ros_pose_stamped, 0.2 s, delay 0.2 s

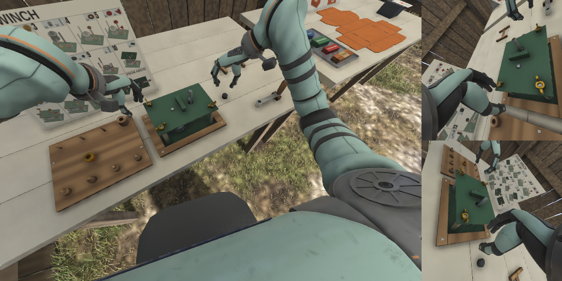R 492 -184 142, -2 0 -100, 51 86 -1, 32, tips 13 17 104, 20 62 105, 6 62 105. L 461 96 145, 0 0 -100, -88 47 0, 39, tips 13 -13 105, 20 -66 105, 6 -65 106. Base. Camera 151 -22 457, 43 -17 -89, -28 -96 5
right_pose: {position: {x: 0.4921, y: -0.1835, z: 0.1416}, orientation: {x: -0.263, y: -0.965, z: 0.002, w: 0.008}}
right_gripper: {position: 0.0319}
right_thumb: {thumb_x: 0.0127, thumb_y: 0.0172, thumb_z: 0.1045}
right_index: {index_x: 0.0198, index_y: 0.0616, index_z: 0.1053}
right_middle: {middle_x: 0.0056, middle_y: 0.0618, middle_z: 0.1054}
left_pose: {position: {x: 0.4611, y: 0.0964, z: 0.1451}, orientation: {x: -0.516, y: 0.856, z: 0.000, w: 0.001}}
left_gripper: {position: 0.0390}
left_thumb: {thumb_x: 0.0127, thumb_y: -0.0135, thumb_z: 0.1046}
left_index: {index_x: 0.0204, index_y: -0.0655, index_z: 0.1052}
left_middle: {middle_x: 0.0055, middle_y: -0.0647, middle_z: 0.1055}
base: {forward: 0.0000, left: 0.0000, turn_left: 0.000}

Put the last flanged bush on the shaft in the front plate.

right_pose: {position: {x: 0.5527, y: -0.1752, z: 0.1410}, orientation: {x: -0.124, y: -0.992, z: 0.003, w: 0.001}}
right_thumb: {thumb_x: 0.0123, thumb_y: 0.0168, thumb_z: 0.1039}
right_index: {index_x: 0.0199, index_y: 0.0608, index_z: 0.1051}
right_middle: {middle_x: 0.0058, middle_y: 0.0615, middle_z: 0.1051}
left_pose: {position: {x: 0.4301, y: 0.1884, z: 0.1415}, orientation: {x: -0.470, y: 0.883, z: 0.001, w: -0.002}}
left_gripper: {position: 0.0392}
left_thumb: {thumb_x: 0.0128, thumb_y: -0.0137, thumb_z: 0.1046}
left_index: {index_x: 0.0203, index_y: -0.0657, index_z: 0.1052}
left_middle: {middle_x: 0.0056, middle_y: -0.0650, middle_z: 0.1056}
